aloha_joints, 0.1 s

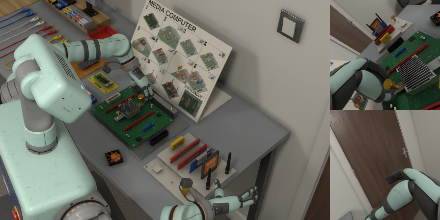R joints 1 14 -12 143 11 -72 111, 438 -176 257, 72 60 -34, 67 -74 12, 81, tips 13 -10 103, 18 89 104, 3 90 105. L joints 25 66 -26 77 126 -76 -49, 457 414 62, 0 0 -100, -43 90 0, 26, tips 13 -21 104, 18 -59 105, 4 -60 105. Torso joints 289. Base. Camera -85 -733 1306, 34 61 -72, 88 -48 1
[0.435, 1.156, -0.447, 1.342, 2.203, -1.331, -0.857, 0.32, 0.013, -0.021, 0.104, 0.018, -0.059, 0.105, 0.004, -0.060, 0.105, 0.013, 0.236, -0.206, 2.504, 0.191, -1.258, 1.940, 1.00, 0.013, -0.010, 0.103, 0.018, 0.089, 0.104, 0.003, 0.090, 0.105, 0.289, 0.000, 0.000, 0.000]

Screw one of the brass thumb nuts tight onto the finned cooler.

[0.433, 1.163, -0.451, 1.345, 2.211, -1.322, -0.862, 0.25, 0.013, -0.024, 0.104, 0.018, -0.055, 0.105, 0.004, -0.056, 0.105, 0.015, 0.234, -0.207, 2.507, 0.192, -1.263, 1.941, 1.00, 0.013, -0.010, 0.103, 0.018, 0.089, 0.104, 0.003, 0.090, 0.105, 0.289, 0.000, 0.000, 0.000]
